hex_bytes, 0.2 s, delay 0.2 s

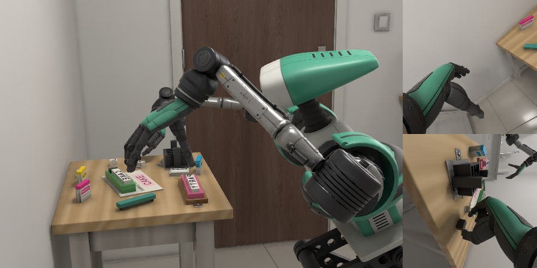R -210 464 1668, -65 71 -28, 40 0 -92, 23, tips 15 21 124, 15 74 126, 6 44 74, -10 40 66, -21 39 59. L -88 302 988, 0 100 -1, 100 0 4, 96, tips 15 12 123, 21 -106 124, 4 -106 125, -13 -107 122, -28 -104 102. Camera 501, -1 24 97, 100 3 0

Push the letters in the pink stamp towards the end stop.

7F47FC85F800800800C0C800800800800800800800800800800800800800800800801800800800800800000800800800800800800800800800800800800800800800
